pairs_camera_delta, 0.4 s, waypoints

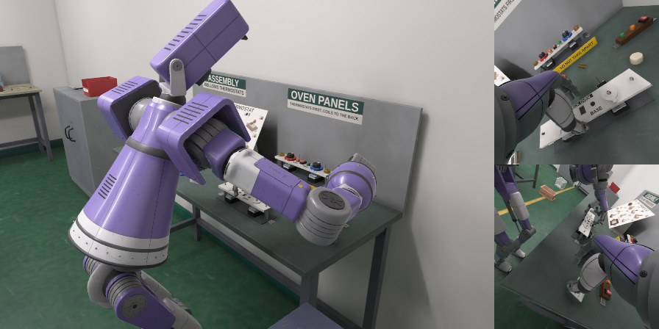R 225 169 1149, 0 93 38, -65 -28 71, 37, tips 15 21 124, 24 73 125, 6 73 125, -10 40 66. L -10 98 1415, -1 92 39, -76 25 -60, 60, tips 14 -9 125, 24 -84 125, 6 -84 125, -10 -41 66. Base. Camera 1493, 0 -93 -37

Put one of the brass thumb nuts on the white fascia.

R: position x=+0 y=+0 z=+0 rotation rx=+0.1 ry=+0.1 rz=+0.0 grip=+1 thumb thumb_x=+0 thumb_y=-1 thumb_z=+0 middle middle_x=+0 middle_y=+0 middle_z=+0 ring ring_x=+0 ring_y=+0 ring_z=+0 | L: position x=+0 y=-17 z=-7 rotation rx=+0.0 ry=+0.0 rz=+0.1 grip=+1 thumb thumb_x=+0 thumb_y=+0 thumb_z=+0 middle middle_x=+0 middle_y=+0 middle_z=+0 ring ring_x=+0 ring_y=+0 ring_z=+1 | base forward=+0 left=+0 turn_left=+0.0
